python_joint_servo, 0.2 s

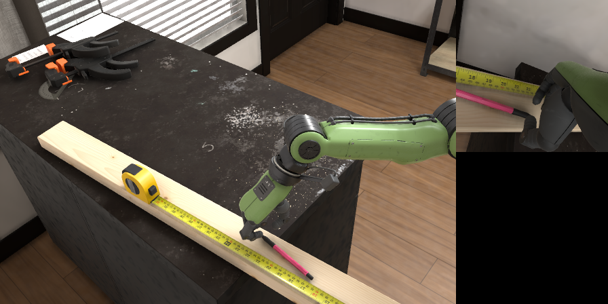R joints 18 -10 82 -70 -24, 561 -66 980, -6 -10 -99, 91 40 -10, 11, tips 17 28 106, 17 65 108, 6 43 74, -10 41 66. Torso joints 930. Camera 592 509 1709, 4 -75 -66, -100 4 -9
arm.servo_j([0.311, -0.167, 1.435, -1.221, -0.425])
arm.gripper.move(0.011)
arm.move_thumb(0.017, 0.028, 0.106)
arm.move_index(0.017, 0.065, 0.108)
arm.move_middle(0.006, 0.043, 0.074)
arm.move_ring(-0.010, 0.041, 0.066)
torso.move(0.930)

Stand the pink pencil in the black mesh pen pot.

arm.servo_j([0.302, -0.166, 1.432, -1.195, -0.446])
